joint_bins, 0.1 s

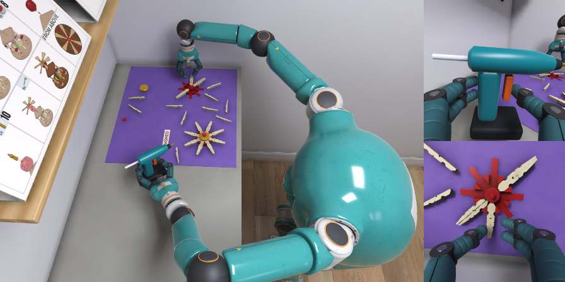R joints 112 74 -87 50 -77 88 162, 619 -490 48, 1 -1 -100, 95 31 1, 20, tips 0 -19 145, 12 17 146, -12 17 147. L joints 133 61 -130 111 -54 -42 -109, 630 27 116, 67 -74 -8, -74 -67 -2, 46, tips 0 33 146, 12 -31 147, -12 -31 147. Torso joints 382. Base. Camera 311 537 1067, 11 -56 -82, -98 -19 -1

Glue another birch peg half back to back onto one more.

130 123 130 132 126 129 104 34 128 129 127 128 127 127 128 127 127 128 128 128 128 128 128 128 63 128 128 128 128 128 128 128 128 128 128 128 128 128
